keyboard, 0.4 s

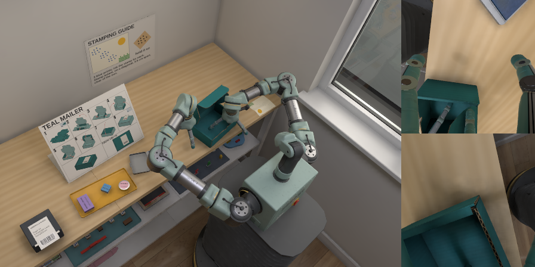R 316 1492 1217, 10 96 28, -11 29 -95, 142, tips 0 -109 127, 94 55 129, -96 55 128. L 79 1410 1065, 4 100 8, -100 4 0, 142, tips 0 82 147, 71 -41 147, -66 -33 149. Base. Camera 2360, 9 79 60, 99 -11 0

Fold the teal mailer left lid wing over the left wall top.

R> x1 L> d14 w27 q7 middle -3 -7 -3
